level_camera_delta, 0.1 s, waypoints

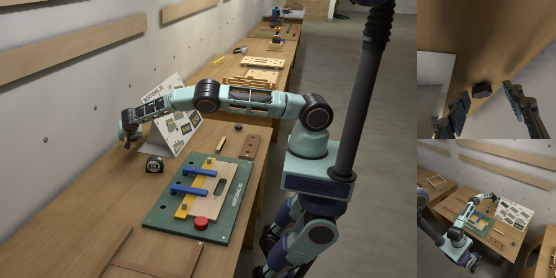R -350 729 1379, -20 67 72, -96 0 -27, 60. Base. Camera 1615, 1 47 88, 100 -2 0

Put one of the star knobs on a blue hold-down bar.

R505505520500500500500 B500500500
